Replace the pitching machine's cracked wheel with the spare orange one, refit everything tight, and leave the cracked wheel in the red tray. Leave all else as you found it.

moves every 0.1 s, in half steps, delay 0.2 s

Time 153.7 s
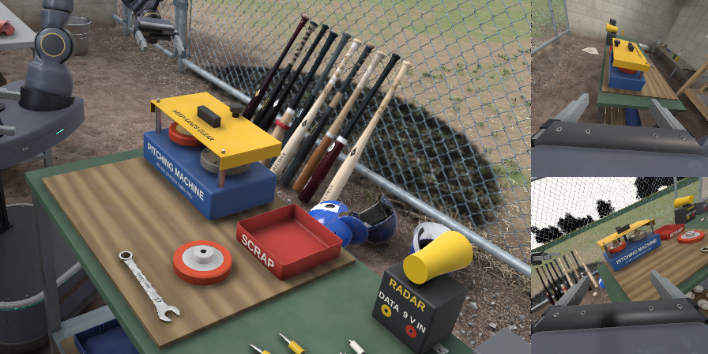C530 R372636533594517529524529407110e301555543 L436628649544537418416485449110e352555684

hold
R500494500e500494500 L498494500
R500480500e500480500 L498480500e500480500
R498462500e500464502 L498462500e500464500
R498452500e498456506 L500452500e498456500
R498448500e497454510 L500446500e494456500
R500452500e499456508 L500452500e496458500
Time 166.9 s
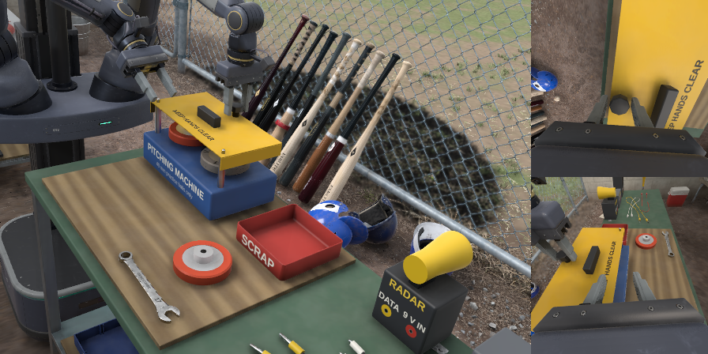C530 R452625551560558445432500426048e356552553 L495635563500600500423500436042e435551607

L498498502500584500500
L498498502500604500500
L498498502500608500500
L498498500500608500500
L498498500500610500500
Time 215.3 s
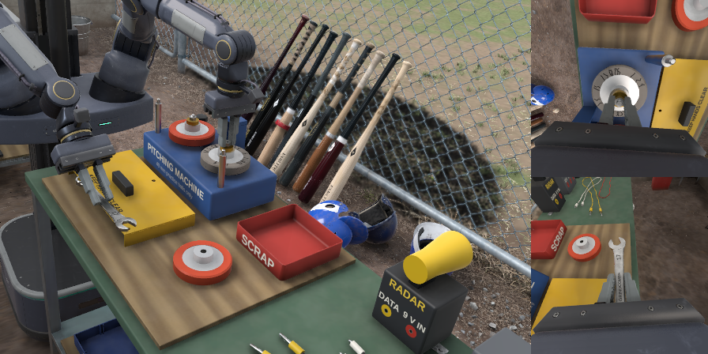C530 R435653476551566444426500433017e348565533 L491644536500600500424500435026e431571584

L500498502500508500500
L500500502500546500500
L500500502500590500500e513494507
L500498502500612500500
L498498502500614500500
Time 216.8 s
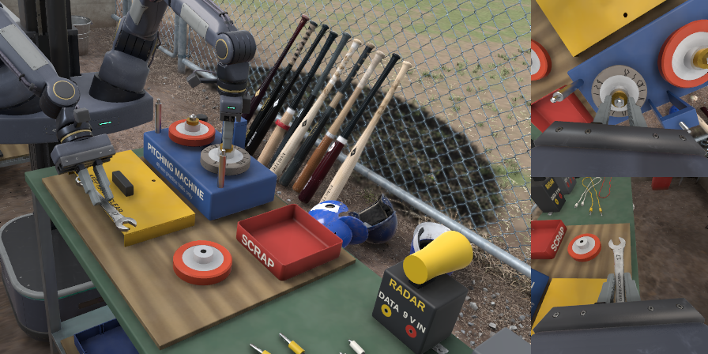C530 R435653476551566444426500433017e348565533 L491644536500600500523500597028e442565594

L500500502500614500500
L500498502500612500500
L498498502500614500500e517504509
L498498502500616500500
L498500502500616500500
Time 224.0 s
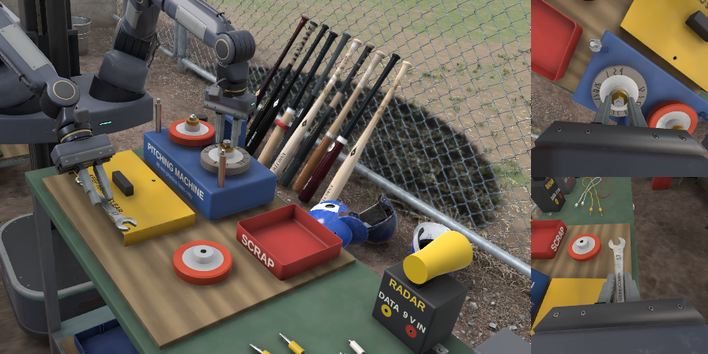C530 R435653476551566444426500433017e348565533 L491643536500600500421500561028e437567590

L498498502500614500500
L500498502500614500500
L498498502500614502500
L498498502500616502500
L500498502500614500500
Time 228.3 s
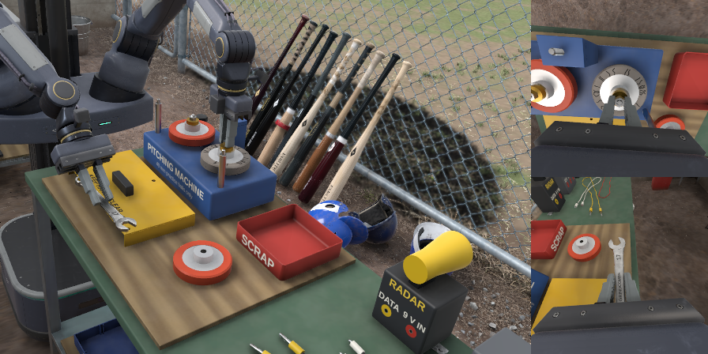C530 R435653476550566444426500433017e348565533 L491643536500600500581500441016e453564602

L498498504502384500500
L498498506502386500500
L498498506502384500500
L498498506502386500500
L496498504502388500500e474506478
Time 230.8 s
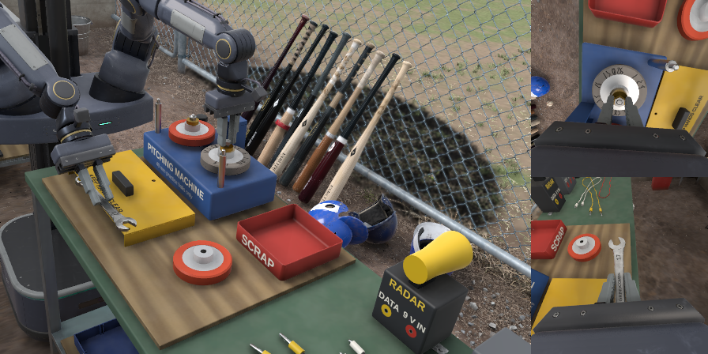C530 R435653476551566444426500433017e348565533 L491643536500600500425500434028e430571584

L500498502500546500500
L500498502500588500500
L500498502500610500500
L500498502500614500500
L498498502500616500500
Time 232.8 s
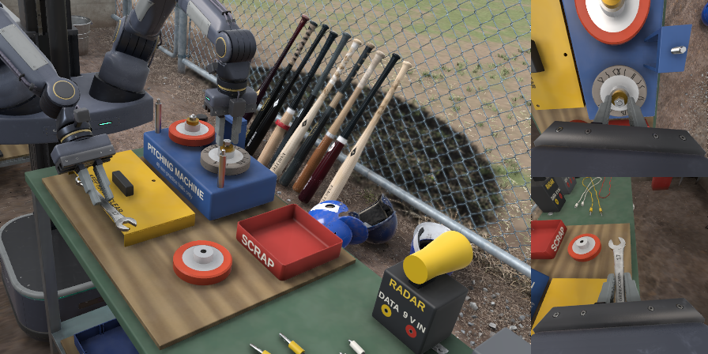C530 R435653476551566444426500433017e348565533 L491643536500600500596500529028e449564599

L500498502500612500500
L500500502500612500500e517504507
L498498502500614500500
L498498502500614500500
L498498502498614500500
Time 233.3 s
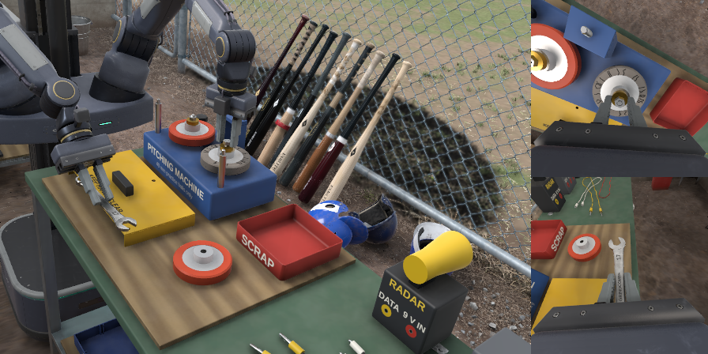C530 R435653476551566444426500433017e348565533 L492643536500600501572500431028e454564602

L500498502498614500500
L500498502500616500500
L498498500500616500500
L498500500500616500500
L498498502500608500500
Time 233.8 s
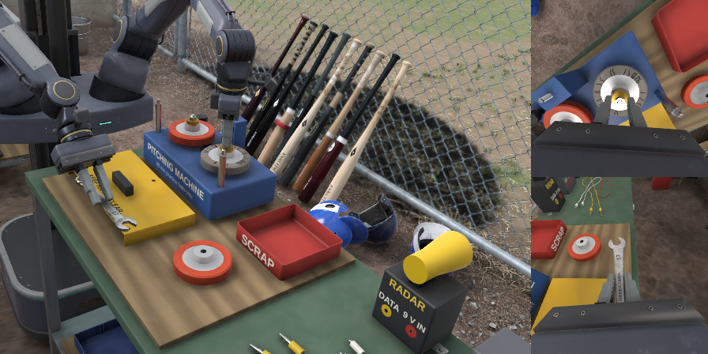C530 R435653476551566444426500433017e348565533 L491643536500600500467500406028e460566606

L498498502500570500500
hold
hold
L498498502500500500472
hold
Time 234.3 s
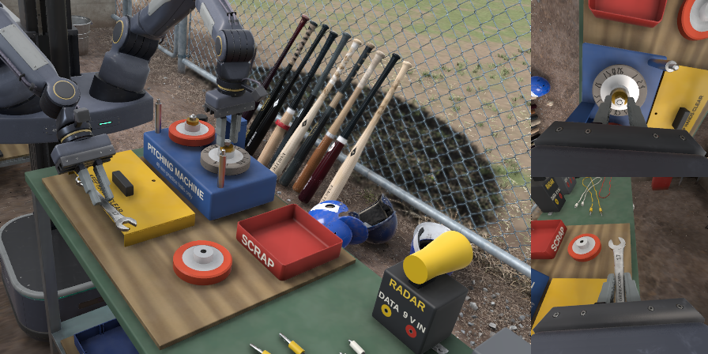C530 R435653476551566444426500433017e348565533 L491643536500600500424500434028e462567607

hold
hold
hold
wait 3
L500500502498454500500
L500498502498406500500e481494487
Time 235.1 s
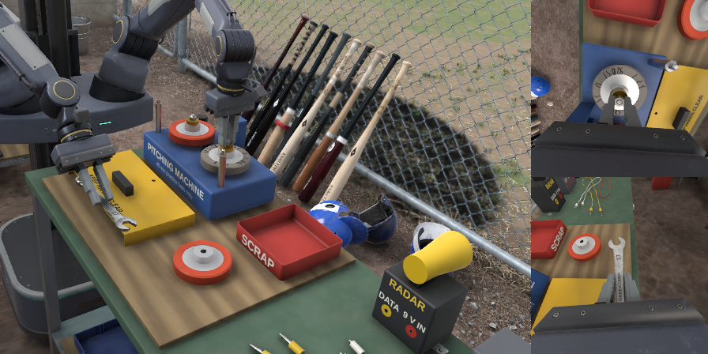C530 R435653476551566444426500433017e348565533 L491643536500600500424500434016e462567607

L500498502500386500500
L500498502500384500500
L500498502500384500500
L500498502502386500500
L500498504502386500500
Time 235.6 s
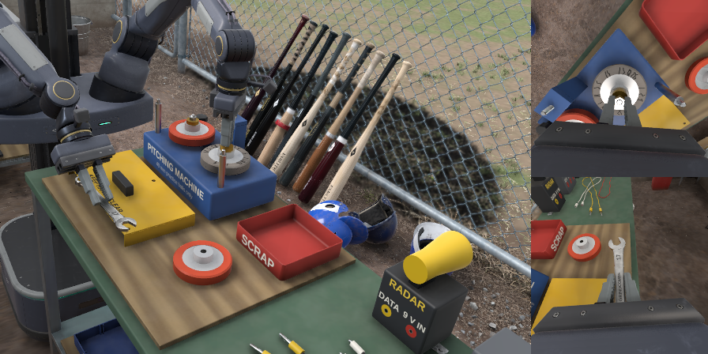C530 R435653476551566444426500433017e348565533 L491643536500600500499500400016e457565604

L500498504500384500500
L500498504502384500500
L500498504502386500500
L498498504502386500500
L498498506502384500500
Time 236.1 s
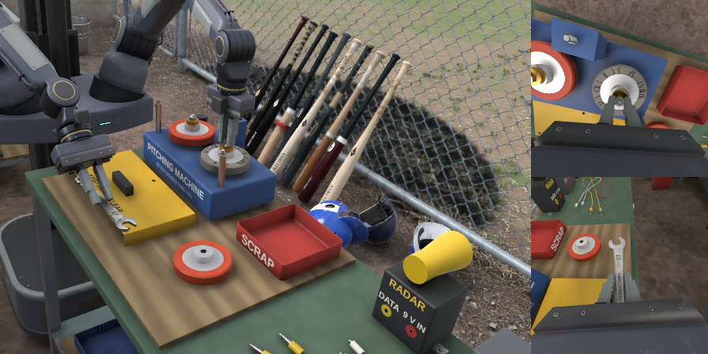C530 R435653476550566444426500433017e348565533 L491643535500600500586500449016e453564601

L498498506502386500500e474502480
L498498506502386500500
L496498506502386500500
L496498506502386500500
L496498504500386502500
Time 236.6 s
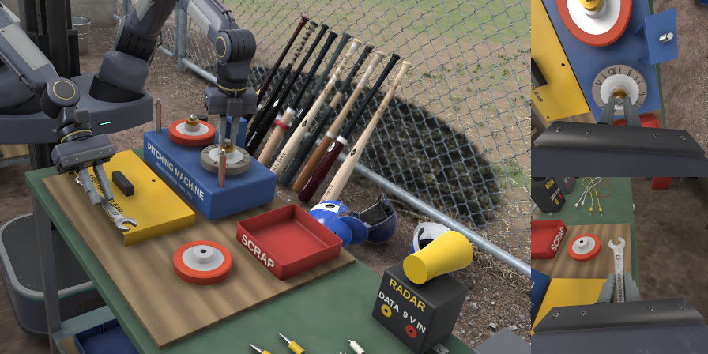C530 R435653476550566444426500433017e348565533 L492643535500600500587500550016e447564597

L496498504500386502500
L496498504502386500500
L496498504502384500500
L496498504500384502500e476514478
L496498502500386502500
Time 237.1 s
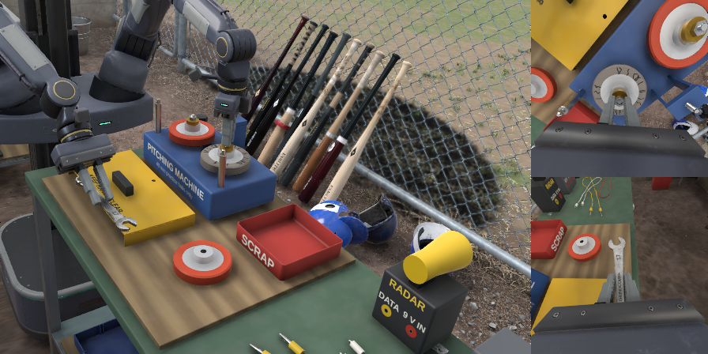C530 R435653476551566444426500433017e348565533 L492643536500600500500500600016e441565594

L496498502500386500500
L496498502500386500500
L496496502500384500500
L496496502500384500500
L496496502500386500500
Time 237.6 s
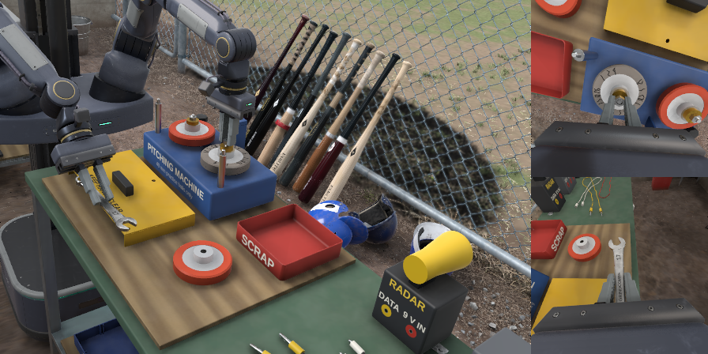C530 R435653476551566444426500433017e348565533 L492643536500600500409500541016e435567589

L498494502500386500500
L498494502500388500500
L498494502500392500500e484520479
L498498500500432500500
L500498502500474500500
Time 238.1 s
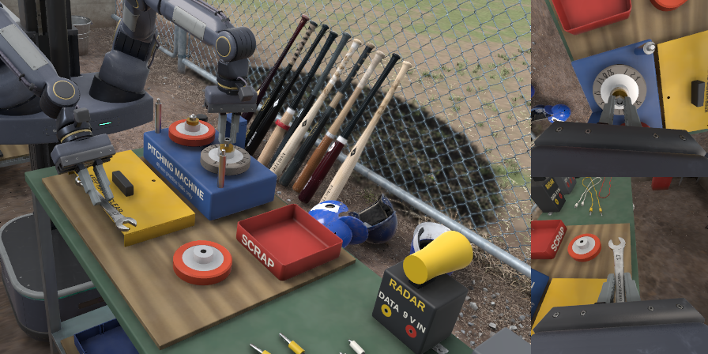C530 R435653477551566444426500433017e348565533 L491642536500600500413500451016e431570585

hold
hold
L496480502500510500500
L488464505500524500500
L463474511500546500500
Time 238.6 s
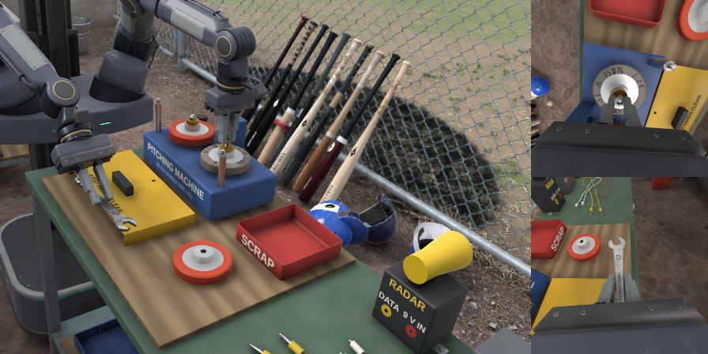C530 R435653476551566444426500433017e348565533 L491642536500600500424500434016e430571585

L439496519500570500500
L426512524500586500500
L422516524500596500500
L420518524500604500500
L426520524500602500500
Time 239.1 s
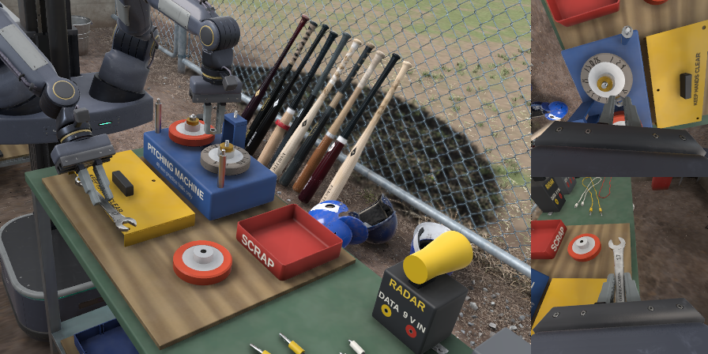C530 R435653476551566444426500433017e348565533 L476640540500600500400500495016e421560593

L439532521502592500500
L457544513502582500500
L477552508500562502500
L488556505500540502500e511512485
L496550504500520500500e504516480
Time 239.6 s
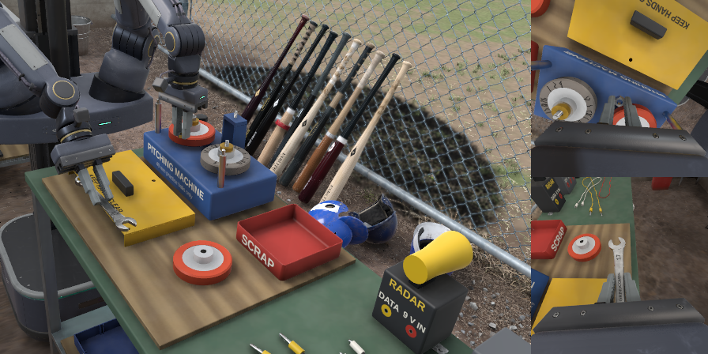C530 R435653476551566444426500433017e348565533 L462650544500600500427500568016e420554599

L498540502
L500522502
L500508502498498500512
hold
hold
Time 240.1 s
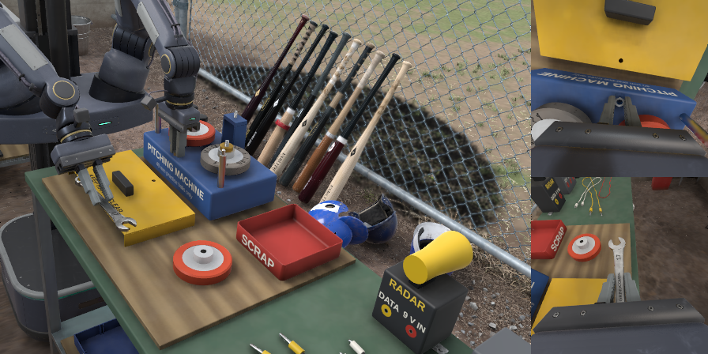C530 R435653476551566444426500433017e348565533 L462658544500600500433500575016e420557596

hold
hold
hold
L500472502
L504446502500504500500
L512440499500526496500
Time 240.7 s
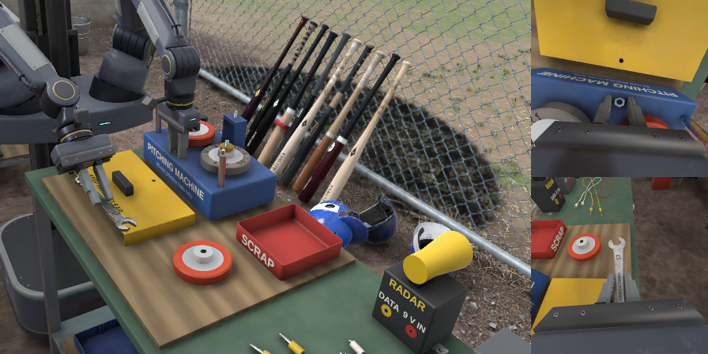C530 R435653476551566444426500433017e348565533 L462657544500600500433500574028e420556597

L520454498497552490500
L520468496497574484500
L520480496498588480500
L518486497502596476500
L518488499506598473518
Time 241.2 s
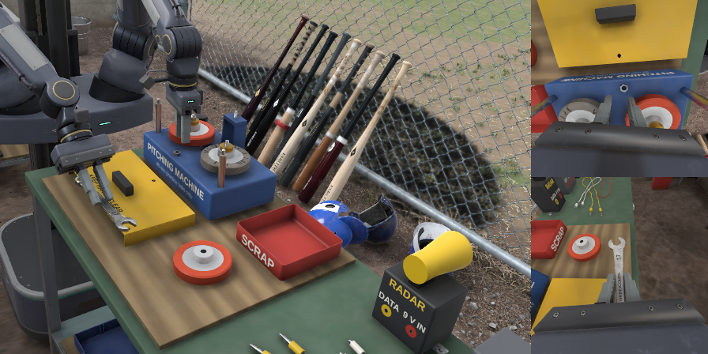C530 R435653476551566444426500433017e348565533 L466646543508600497469506595028e422551604

L516488499510594473500
L516488497512594473500
L516490497516594473500
L518490497520594470500
L518492497522590468500
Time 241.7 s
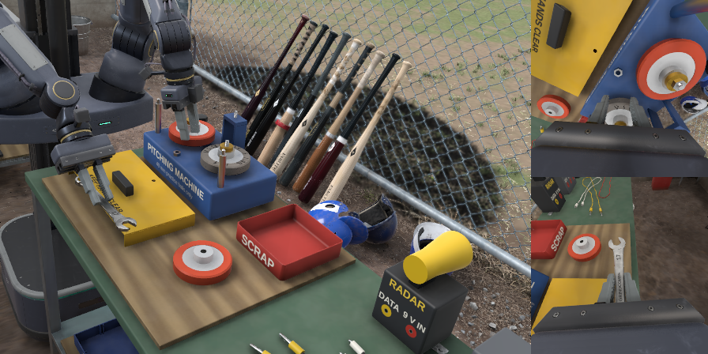C530 R435653476551566444426500433017e348565533 L470643542525596489554495584046e425548610

L516490497525590466500
L514490499527588466500
L516488497531588465500
L516490499533584465500e496498502
L518488497537584461500e494498500
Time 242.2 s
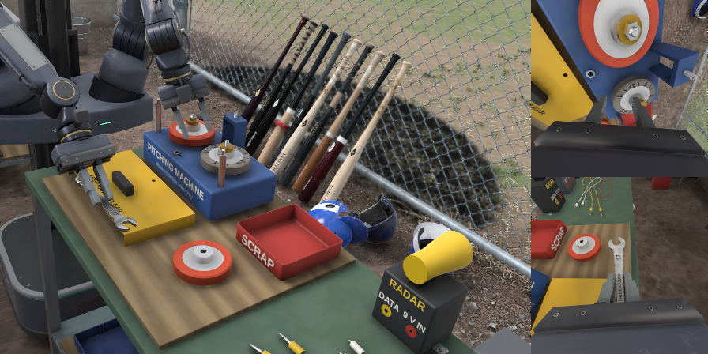C530 R435653476551566444426500433017e348565533 L475641541542589483591460513046e427546613

L516488497541582459500e496500498
L518488497543578459500e498500498
L516490499545576460500e498502496
L516488499549574458500
L518486497551572456500
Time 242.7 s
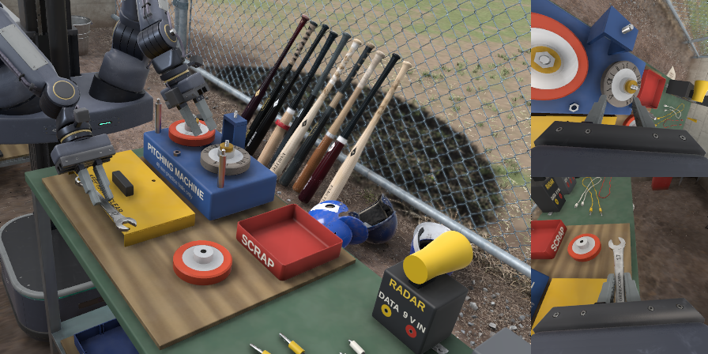C530 R435653476551566444426500433017e348565533 L480638539558578476545445430046e426546614

L518486497553570456500
L520486496553566456500
L520486496551560458500
L516488499542544467500
L512490499528530476500
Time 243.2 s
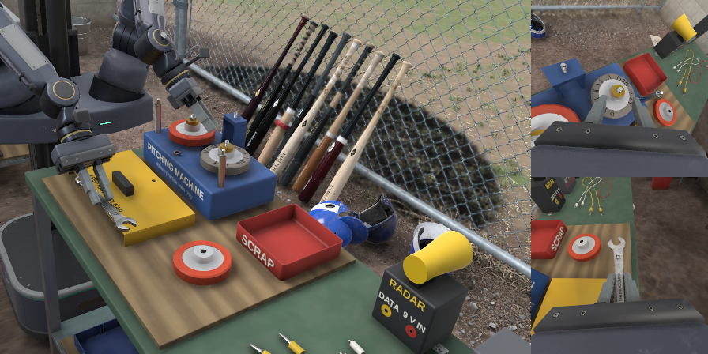C530 R435653476551566444426500433017e348565533 L485636538569567471480479404046e425546613

L506494502515514487500
L502498502
L500500502500500500500
hold
hold
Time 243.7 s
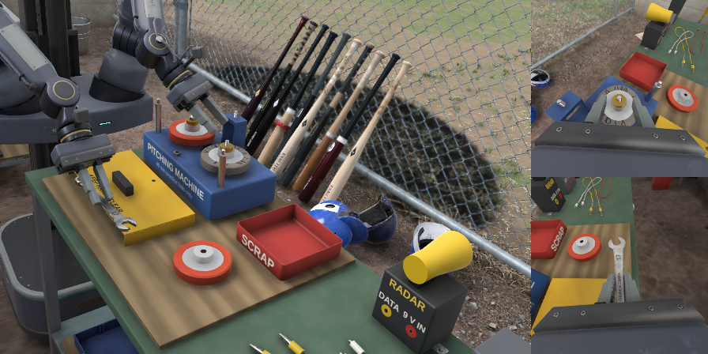C530 R435653476551566444426500433017e348565533 L487634538573561470461501408046e424547612

L512512497
L523528492
L527536492
L524534494
L514528497498500500500
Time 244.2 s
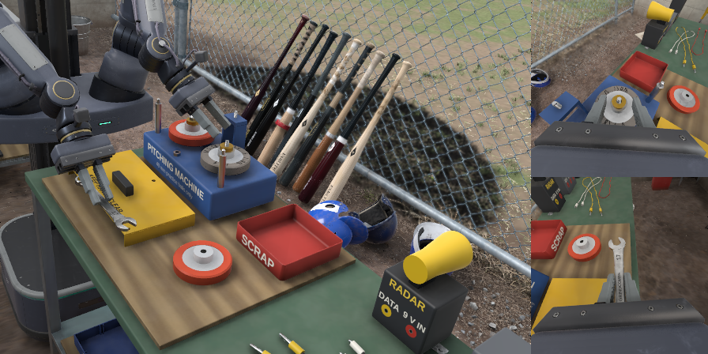C530 R435653476551566444426500433017e348565533 L490638536573562470461501408046e425549607

L508522497
L504514500
hold
L500500502
L498500502500500500460
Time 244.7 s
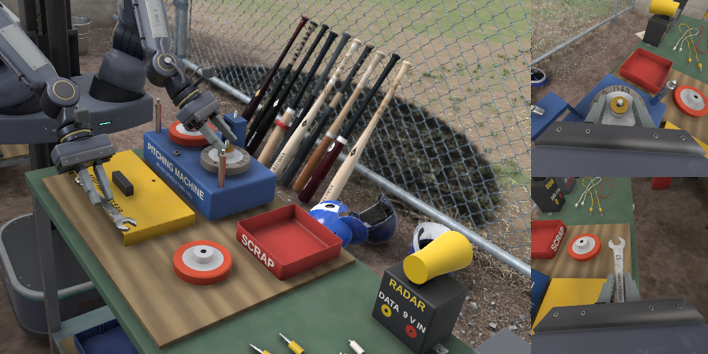C530 R435653476551566444426500433017e348565533 L493644535573561469461500408046e425552603

L498498502500500500460
L500498502500500500460
L500498502500500500460
hold
hold
hold
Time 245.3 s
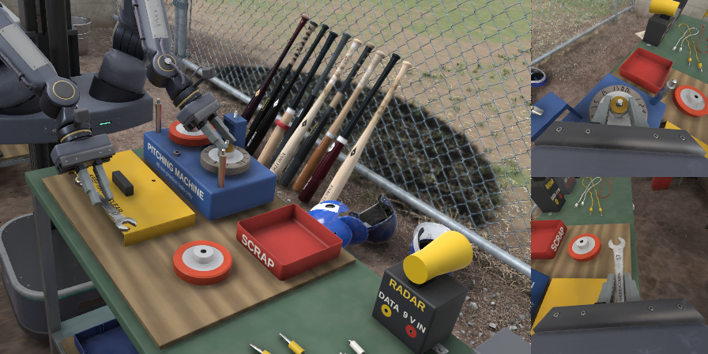C530 R435653476551566444426500433017e348565533 L493645535573562469461500408031e425552602

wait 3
L500474502
L498450502
L482448501500496500500
L458466499500492500500
L430494497500484500500
L409516495500476500500
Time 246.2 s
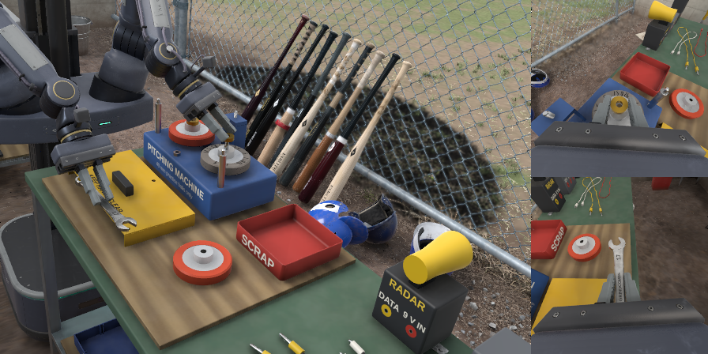C530 R435653477551566444426500433017e348565533 L491636535573562471463500407031e425549608

L417536496500480500500
L438550499500486500500
L468562502
L486568501
L498560502
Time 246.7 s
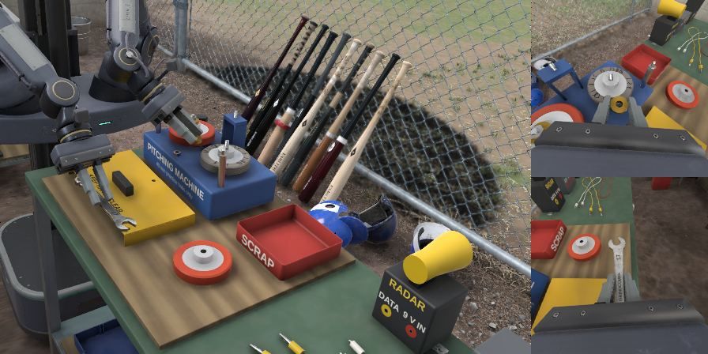C530 R435653476551566444426500433017e348565533 L472646534577562483478500403031e414554599

L500546502e484528469
L498524502e487518481
L498508502498500500515e495508492
hold
L500500502500500500500
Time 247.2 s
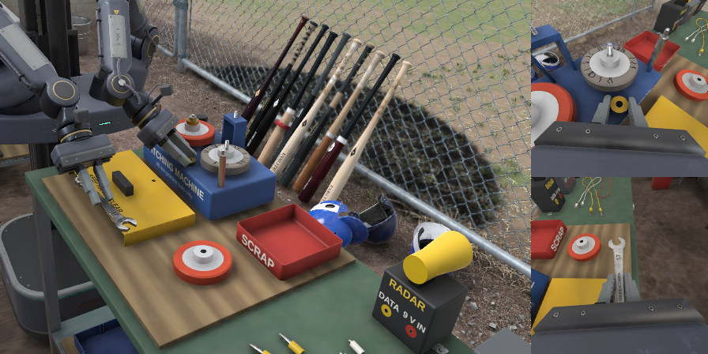C530 R435653476551566444426500433017e348565533 L471656534577562482478500403031e411560592

hold
hold
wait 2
L500498502
hold
hold
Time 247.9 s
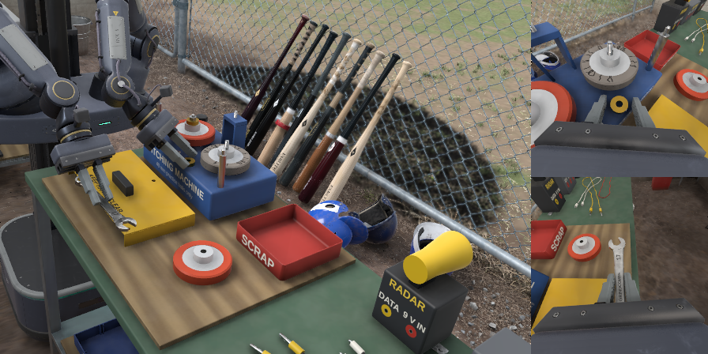C530 R435653476551566444426500433017e348565533 L471657534577562482478500403046e411560592

L502474502
L504448504
L517434507500504500500
L535436511500510502514
L553446516500516504500
L562460517502522504500
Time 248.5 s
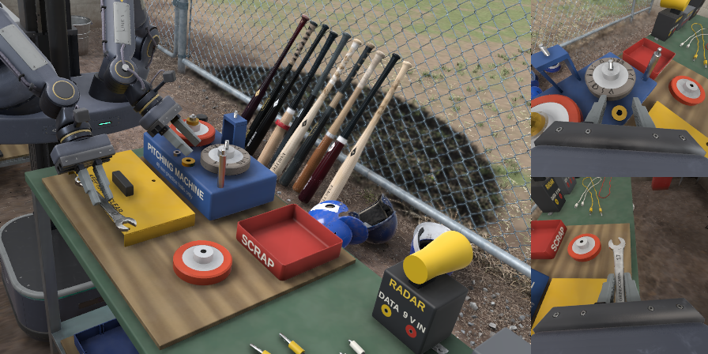C530 R435653476551566444426500433017e348565533 L476643535575562479473500404046e416553601

L553474516502520504500
L539482513500514502500
L521490506
hold
hold
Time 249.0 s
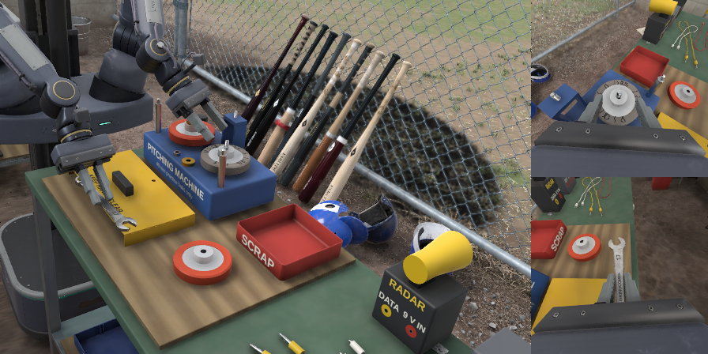C530 R435653476551566444426500433017e348565533 L487638538571564470461500408060e425548610

hold
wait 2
L510514497
L521530492
L527536492
L523532492
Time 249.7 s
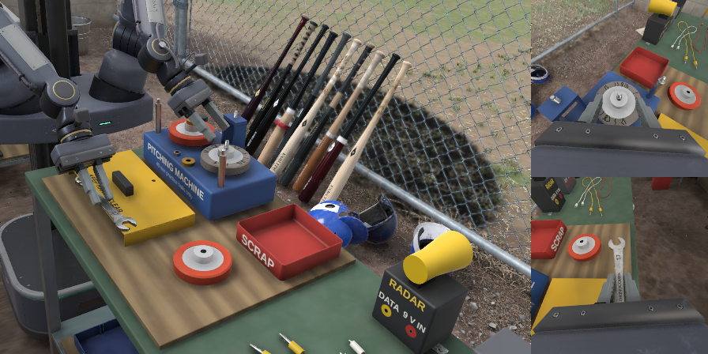C530 R435653476551566444426500433017e348565533 L489641537571564470461500408060e426550607

L516528497
L510522497
L504514500
hold
hold
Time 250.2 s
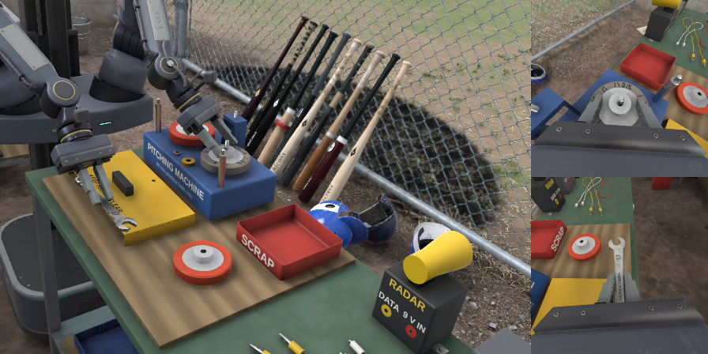C530 R435653476551566444426500433017e348565533 L493648535571564470461500408060e426554601

hold
L500498502500500500460
L500500502500500500460
L500500502500500500460
L498498502500500500460
L500498504500500500460
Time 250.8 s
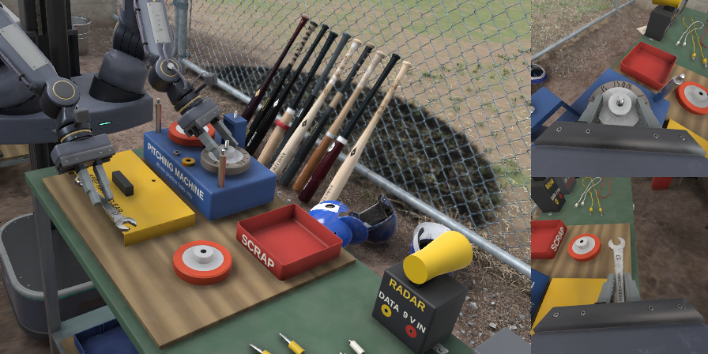C530 R435653476551566444426500433017e348565533 L493649535571564470461500408044e426554601

hold
hold
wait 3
L498472502
L498442502
L500414502
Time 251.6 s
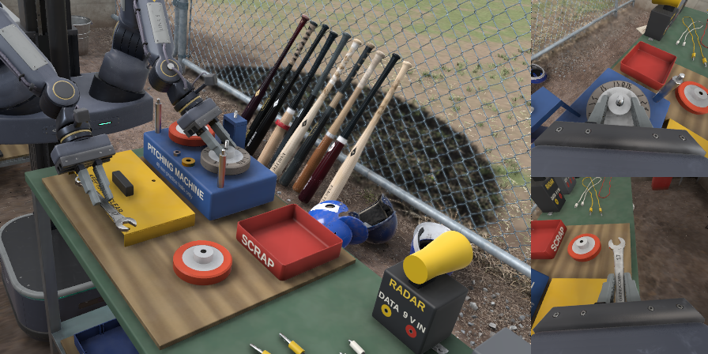C530 R435653476550566445426500433017e348565533 L493646535571564471461500408039e427553602

L500406502
L508410493
L518426479500504500500
L541456453500512500500
L559478427500522502500
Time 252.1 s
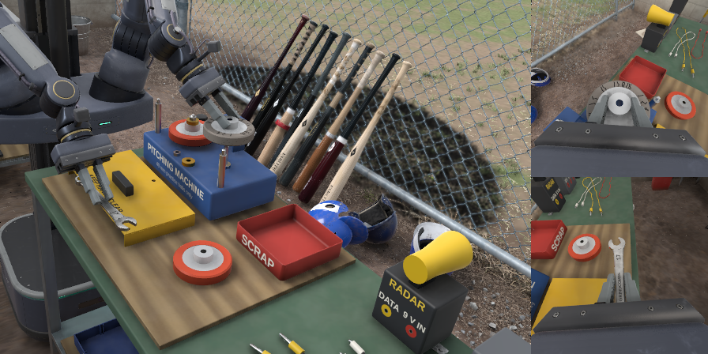C530 R435653477551566444426500433017e348565533 L496625532570565470460500409039e432547614

L568498415500530502500
L570506412500534500500
L568516413498536500500
L566526413498538500500
L566538415498536498500
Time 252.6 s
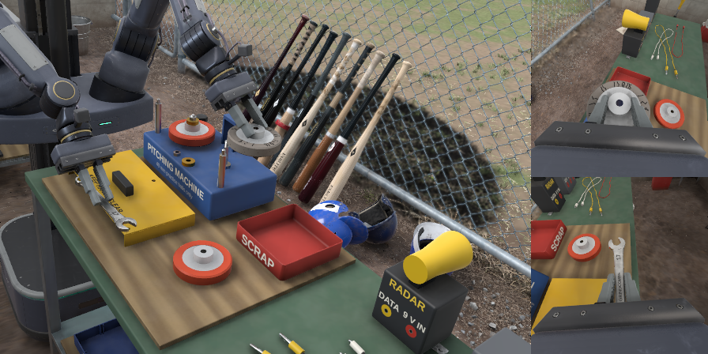C530 R435653476551566444426500433017e348565533 L514627509557566452436500423039e449558606

L562546419496534496500
L555558430496528496500
L546570442496522498500
L529576462498512498500
L518578479
